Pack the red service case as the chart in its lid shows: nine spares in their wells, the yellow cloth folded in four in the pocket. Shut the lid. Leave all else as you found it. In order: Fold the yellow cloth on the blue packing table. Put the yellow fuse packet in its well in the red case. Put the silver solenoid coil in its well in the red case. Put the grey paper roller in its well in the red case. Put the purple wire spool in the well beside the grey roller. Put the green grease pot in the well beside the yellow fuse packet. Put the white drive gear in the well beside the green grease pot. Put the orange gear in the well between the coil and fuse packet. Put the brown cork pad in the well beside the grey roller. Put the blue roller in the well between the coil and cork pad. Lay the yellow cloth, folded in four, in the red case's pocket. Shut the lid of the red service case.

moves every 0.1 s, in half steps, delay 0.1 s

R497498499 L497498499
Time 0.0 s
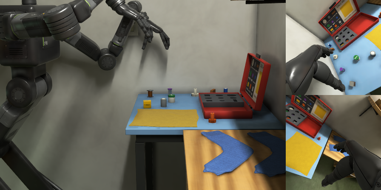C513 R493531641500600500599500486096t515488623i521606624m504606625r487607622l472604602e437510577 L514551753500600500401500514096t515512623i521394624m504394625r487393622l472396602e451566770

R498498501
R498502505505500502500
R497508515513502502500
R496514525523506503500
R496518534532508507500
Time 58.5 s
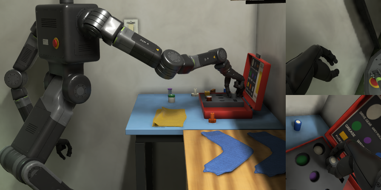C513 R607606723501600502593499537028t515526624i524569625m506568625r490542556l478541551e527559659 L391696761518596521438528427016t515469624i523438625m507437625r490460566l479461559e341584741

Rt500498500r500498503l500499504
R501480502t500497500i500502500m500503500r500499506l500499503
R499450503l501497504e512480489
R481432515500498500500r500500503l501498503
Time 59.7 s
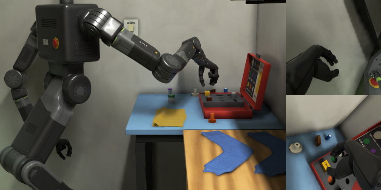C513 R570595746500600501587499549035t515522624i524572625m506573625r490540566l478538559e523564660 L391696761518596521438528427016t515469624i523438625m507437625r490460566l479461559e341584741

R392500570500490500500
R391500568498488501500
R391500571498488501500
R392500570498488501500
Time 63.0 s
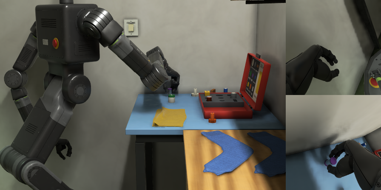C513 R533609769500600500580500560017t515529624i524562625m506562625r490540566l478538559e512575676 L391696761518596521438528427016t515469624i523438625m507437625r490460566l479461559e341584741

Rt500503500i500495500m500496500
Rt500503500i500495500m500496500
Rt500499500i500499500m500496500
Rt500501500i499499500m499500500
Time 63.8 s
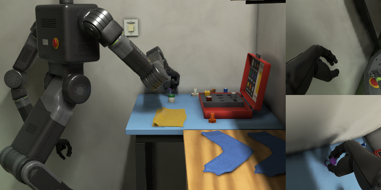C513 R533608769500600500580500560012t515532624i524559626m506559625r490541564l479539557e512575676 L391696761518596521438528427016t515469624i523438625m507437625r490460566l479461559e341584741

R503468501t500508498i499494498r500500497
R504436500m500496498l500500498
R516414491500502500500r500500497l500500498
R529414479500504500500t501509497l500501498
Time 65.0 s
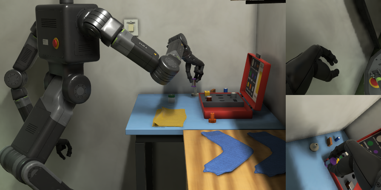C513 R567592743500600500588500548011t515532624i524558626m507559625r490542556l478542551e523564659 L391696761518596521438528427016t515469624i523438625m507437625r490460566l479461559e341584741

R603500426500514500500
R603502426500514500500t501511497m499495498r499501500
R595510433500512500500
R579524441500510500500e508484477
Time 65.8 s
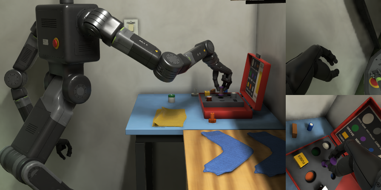C513 R592600724500600500593500538011t515532624i524558626m506558625r489543556l478542551e525561651 L391696761518596521438528427016t515469624i523438625m507437625r490460566l479461559e341584741

R499502503
hold
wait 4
R500498504
hold
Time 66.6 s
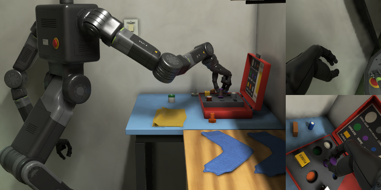C513 R592601724500600500593500538011t515532624i524558626m506558625r489543556l478542551e525561651 L391696761518596521438528427016t515469624i523438625m507437625r490460566l479461559e341584741

hold
hold
R501502502503500501500
R503506501504500500500
R503508501
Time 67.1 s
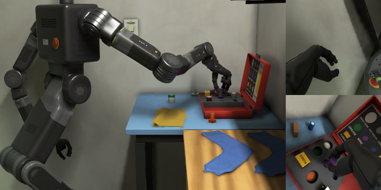C513 R592601725500600501593500538011t515532624i524558626m506558625r489543556l478542551e525561650 L391696761518596521438528427016t515469624i523438625m507437625r490460566l479461559e341584741

R501510502
R501514502
R501518502
R501516502
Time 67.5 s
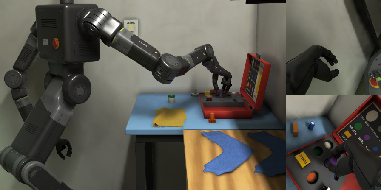C513 R592603724500600502593499537011t515532624i524558626m506558625r489543556l478542551e524562650 L391696761518596521438528427016t515469624i523438625m507437625r490460566l479461559e341584741

R499514503
R499512503
R499510503
hold
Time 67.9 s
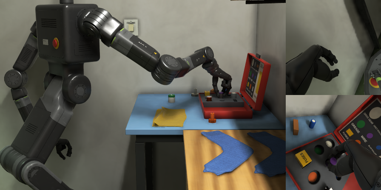C513 R592606724500600502593499538011t515532624i524558626m506558625r489543556l478542551e524563650 L391696761518596521438528427016t515469624i523438625m507437625r490460566l479461559e341584741

hold
Rt501506499i499497499m500498499
Rt500499500i500499500m500499500
Ri500501500m500501500
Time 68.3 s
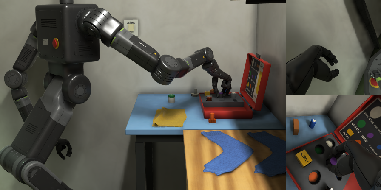C513 R592606724500600502593499538012t515531624i524558626m506558625r489543556l478542551e523563650 L391696761518596521438528427016t515469624i523438625m507437625r490460566l479461559e341584741

Rt500499500i500502500m500502500
R501502502t500499500i500503500m500503500
Rt500498500i500503500m500503500
Rt500494500i500509500m500508500r500498503l500499503
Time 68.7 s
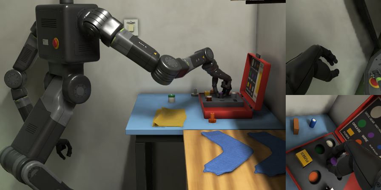C513 R592606724500600502593499538017t515529624i524561626m506561625r489543556l478542551e523563650 L391696761518596521438528427016t515469624i523438625m507437625r490460566l479461559e341584741

Rt500495500r501497504
Rt500498500i500505500r500498507l501498506
Rl501499503
R501482502t500496500i500504499m500505500r500500504l500500503
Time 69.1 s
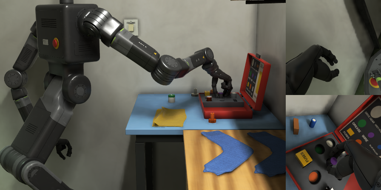C513 R592606724500600502593499538028t515525624i524569626m506568625r490540563l478540556e523563650 L391696761518596521438528427016t515469624i523438625m507437625r490460566l479461559e341584741

R501450502t500491500i500509499m500509500l500500502
R481434506500498500500i500508500r500500502
R443442514500492500500
R404470522498488501500l501500501
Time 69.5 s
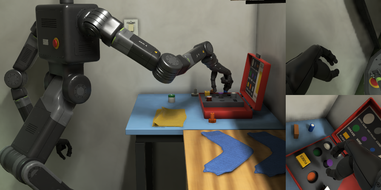C513 R588597725500600502592499539045t515517624i524577625m506577625r490540565l478540558e524561649 L391696761518596521438528427016t515469624i523438625m507437625r490460566l479461559e341584741

R385488524498486501500
R379498525498484501500
R377500526498484501500l500499501
R375500527498484501500e484516488
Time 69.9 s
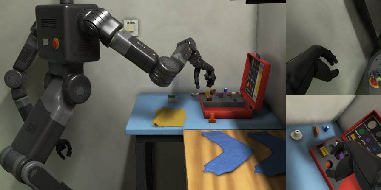C513 R566595729500600501588499548046t515516624i524578625m506577625r490540566l479539559e521565644 L391696761518596521438528427016t515469624i523438625m507437625r490460566l479461559e341584741

R378500528498484501500
R377504526498484501500
R378506528498484501500
R398520523498486501500
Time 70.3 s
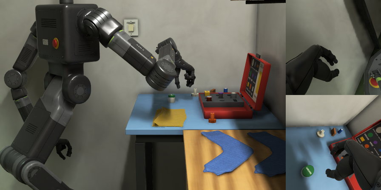C513 R542596734501600501582499557046t515516624i524578625m506577625r490540566l478539560e517569644 L391696761518596521438528427016t515469624i523438625m507437625r490460566l479461559e341584741

R435538516
R470542508499496503500
R490528503
hold
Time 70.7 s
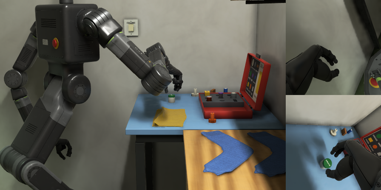C513 R533602736500600500580500560046t515516624i524578625m506577625r490540566l478539560e514573644 L391696761518596521438528427016t515469624i523438625m507437625r490460566l479461559e341584741

hold
hold
R503512501
R503526501
R503536501
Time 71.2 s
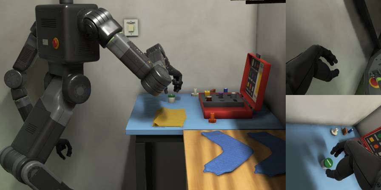C513 R533603736500600500580500560046t515516624i524578625m506577625r490540566l478539560e513573644 L391696761518596521438528427016t515469624i523438625m507437625r490460566l479461559e341584741

R501534502
R501522502
R500510500499500498500
hold
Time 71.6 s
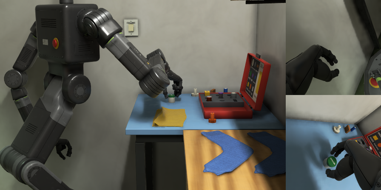C513 R533609736500600500580500560046t515516624i524578625m506577625r490540566l478539560e512574643 L391696761518596521438528427016t515469624i523438625m507437625r490460566l479461559e341584741

Rt500503500i500497500m500498500
R501498502t500505500i500495500m500496500
Ri500495500m500496500
Rt500504500i500495500m500496500
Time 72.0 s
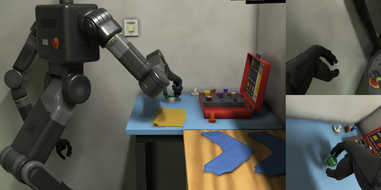C513 R533609736500600500580500560040t515519624i524574625m506574625r490540566l478539560e512574643 L391696761518596521438528427016t515469624i523438625m507437625r490460566l479461559e341584741

Rt500504500i500495500m501496500
Rt500504500i500495500m501496500
Rt500504500i500495500m500496500
Rt500504500i500497500m500496500
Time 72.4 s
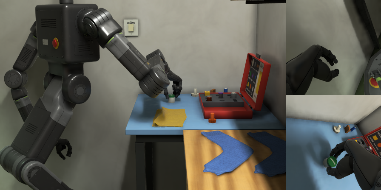C513 R533609736500600500580500560030t515523624i524568626m507569625r490540566l478539560e512574643 L391696761518596521438528427016t515469624i523438625m507437625r490460566l479461559e341584741

R503500501t500499500i499500500m500496500
Rt501503499i499498499m500499500
Rt501508498i499495499m500499499r500500499l500501498
Rt501513498i500494499m500497499r500500497l501500497
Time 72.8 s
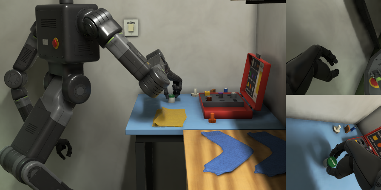C513 R533609736500600500580500560029t515523624i523567625m507567625r490540566l478539560e512574643 L391696761518596521438528427016t515469624i523438625m507437625r490460566l479461559e341584741

R501494502t501513498i500494499l501501497
R501468502i499493498m499495498r500500497l501501497
R504438503r500500497e524480510
R515414503500502500500r500500497l500500498
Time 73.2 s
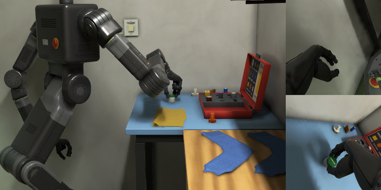C513 R533605736500600500580500560027t515525625i524567626m506568625r490540562l479540556e513573644 L391696761518596521438528427016t515469624i523438625m507437625r490460566l479461559e341584741

R533414502500504500500r500500497l500500498
R567440506500508500500
R600472506500512500500t500512497r500501497l500501498
R623496506499516503500
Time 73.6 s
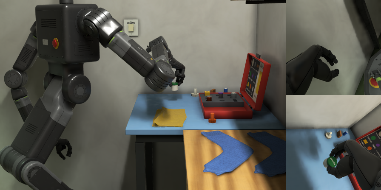C513 R542592736501600500582500557027t515525625i523567625m506567625r490540559l479540553e519568647 L391696761518596521438528427016t515469624i523438625m507437625r490460566l479461559e341584741

R626500507501516502500
R626500507500516500500r500501499l500501499
R623498506499516498500
R625498505499516498500
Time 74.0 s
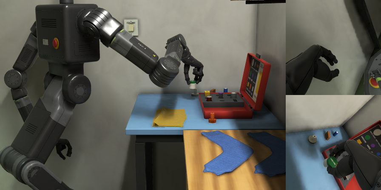C513 R565592737499600500588501548027t514525624i523567625m506567625r490541557l478542552e523564654 L391696761518596521438528427016t515469624i523438625m507437625r490460566l479461559e341584741

R623500506501516497500r500501499l500500499
R614512507501514497500
R595526506501512497500
R559542503
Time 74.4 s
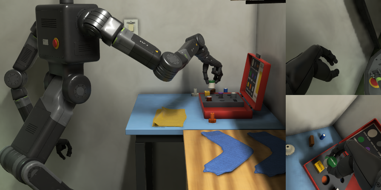C513 R590594738499600500592501539027t514525624i523567625m506567625r490542556l478542551e526560663 L391696761518596521438528427016t515469624i523438625m507437625r490460566l479461559e341584741

R526550501
R504538503
R498518501
hold
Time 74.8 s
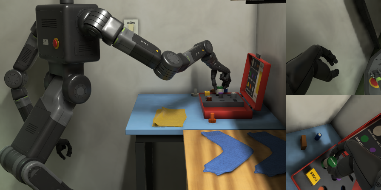C513 R593600738500600500593500538027t514525624i523567625m506567625r490542556l478542551e525561665 L391696761518596521438528427016t515469624i523438625m507437625r490460566l479461559e341584741

hold
hold
R502500503499500503500
R503502505
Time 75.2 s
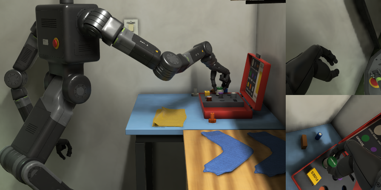C513 R593601738500600500593500538027t514525624i523567625m506567625r490542556l478542551e525561665 L391696761518596521438528427016t515469624i523438625m507437625r490460566l479461559e341584741

R503506505
R501510502
R500514500e501498497
R500516500
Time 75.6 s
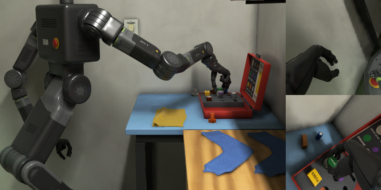C513 R593602739499600500593501538027t514525624i523567625m506567625r490542556l478542551e525561665 L391696761518596521438528427016t515469624i523438625m507437625r490460566l479461559e341584741

R501516502
R501516502
R501512502
R501508502
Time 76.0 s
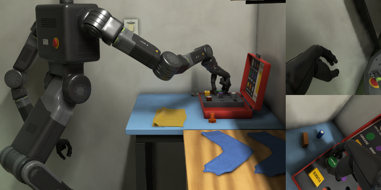C513 R593605739499600500593501538027t514525624i523567625m506567625r490542556l478542551e525561665 L391696761518596521438528427016t515469624i523438625m507437625r490460566l479461559e341584741

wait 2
Rt501509498i500495499m500497499
Rt500503500i500498500m500499500
Rt500499500i500501500m500501500
Rt500499500i500501500m500501500
Rt500498500i500502500m500502500
Rt500498500i500502500m500502500
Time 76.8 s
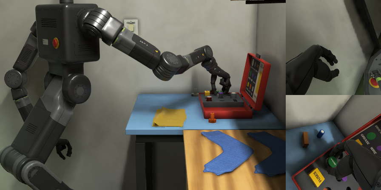C513 R593606739499600500593501538031t514523625i524568626m506569625r490542556l478542551e525562665 L391696761518596521438528427016t515469624i523438625m507437625r490460566l479461559e341584741

Rt500496500i500504500m500504500
Rt501497500i500504500r500498502l500499501
Ri500503500r500498506l501498505
Rt501500500i500502500r500499506l501499504
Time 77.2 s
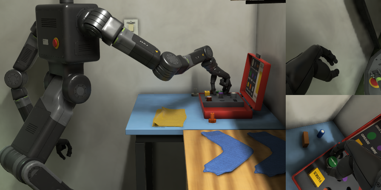C513 R593606739499600500593501538038t514519625i524573626m506573625r490540558l478540553e525562665 L391696761518596521438528427016t515469624i523438625m507437625r490460566l479461559e341584741

R500494500t501505500i500496500m501498501r500500508l501499507
R500472500t500506500i500495500m501496501
R497448504t500502500i500499500m500498500
R482438524500494500500t500505499i500497499m500497499r499500500
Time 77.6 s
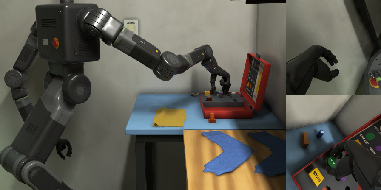C513 R593600739499600500593501538031t515524625i524570626m506570625r490540566l479539559e526561665 L391696761518596521438528427016t515469624i523438625m507437625r490460566l479461559e341584741

R462452547500490500500t500501500i500499500
R441474570500484500500t500501500
R432490580500480500500
R426498585500478500500
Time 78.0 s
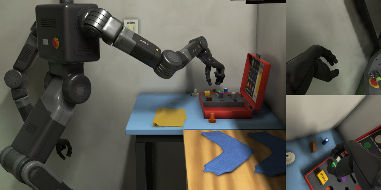C513 R583595750499600500589500546028t515525624i524569626m507568625r490540566l479539559e525560670 L391696761518596521438528427016t515469624i523438625m507437625r490460566l479461559e341584741

R427500582500478500500
R427506582500480500500
R435514576500482500500e487506542
R453530554500488500500
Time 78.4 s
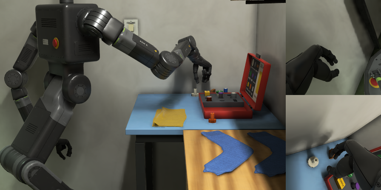C513 R568597766500600500581500558028t515525624i524568626m507568625r490540566l479539559e522562678 L391696761518596521438528427016t515469624i523438625m507437625r490460566l479461559e341584741

R476540530500492500500
R492532509
R499516503
hold
